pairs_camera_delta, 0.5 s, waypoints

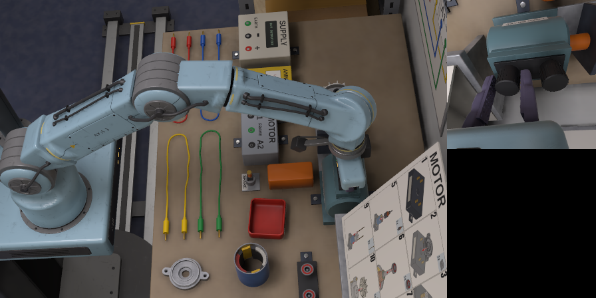R 242 40 1471, 12 53 84, -8 -84 54, 34. Camera 1434, -11 -52 -84

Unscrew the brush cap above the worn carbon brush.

position x=+16 y=+6 z=-6 rotation rx=+7.5 ry=+35.0 rz=+55.4
